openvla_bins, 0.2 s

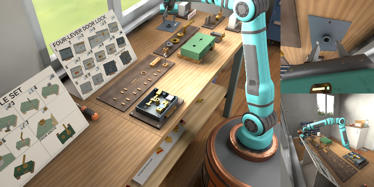R 186 -475 1819, 8 48 87, -99 -1 10, 52. Camera 1737, -5 -75 -65

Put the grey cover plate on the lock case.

129 133 133 128 128 128 121
